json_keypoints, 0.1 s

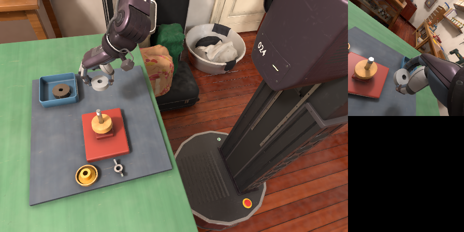R 499 -150 161, 0 0 -100, 96 -27 0, 39, tips 13 13 105, 20 65 105, 6 64 105, -8 34 48, -18 34 43. Base. Camera 473 302 653, -24 -50 -83, -95 28 10
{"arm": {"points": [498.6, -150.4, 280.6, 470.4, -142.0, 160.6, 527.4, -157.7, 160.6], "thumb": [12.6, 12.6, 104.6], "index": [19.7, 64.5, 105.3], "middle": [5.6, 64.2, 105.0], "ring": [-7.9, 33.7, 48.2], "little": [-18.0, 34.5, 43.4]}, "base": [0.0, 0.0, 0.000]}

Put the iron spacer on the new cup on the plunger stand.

{"arm": {"points": [508.6, -97.6, 292.1, 487.5, -91.2, 172.1, 530.2, -103.0, 172.1], "thumb": [13.6, 27.9, 101.9], "index": [18.9, 57.5, 104.3], "middle": [5.5, 56.2, 103.1], "ring": [-8.0, 34.5, 47.6], "little": [-17.7, 34.3, 43.4]}}
